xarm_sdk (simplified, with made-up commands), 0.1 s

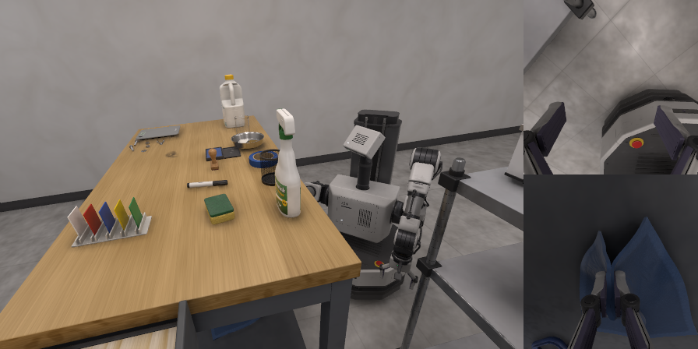R 669 -277 307, -10 -15 -98, 84 52 -16, 6. L 432 249 440, 0 0 -100, 0 -100 0, 96. Camera 1322 264 1339, -73 -52 -45, -55 83 -7
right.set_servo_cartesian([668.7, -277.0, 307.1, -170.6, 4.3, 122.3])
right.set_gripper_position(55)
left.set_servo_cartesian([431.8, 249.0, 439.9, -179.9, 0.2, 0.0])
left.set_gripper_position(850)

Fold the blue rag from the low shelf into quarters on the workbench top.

right.set_servo_cartesian([626.7, -235.5, 318.2, -168.3, -12.0, 119.6])
right.set_gripper_position(45)
left.set_servo_cartesian([431.9, 248.8, 439.8, -179.9, 0.1, 0.0])
